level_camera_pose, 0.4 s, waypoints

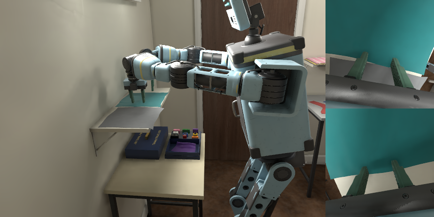R -122 393 1408, -3 99 -15, -98 0 17, 50. L -159 390 1194, 3 99 14, 98 -1 -17, 49. Base. Camera 751, -3 35 94, 100 8 0
R470598602497599485402500517050 L460597549503599514598499483049 B500500500

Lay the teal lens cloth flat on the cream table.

R469602602 L459602549
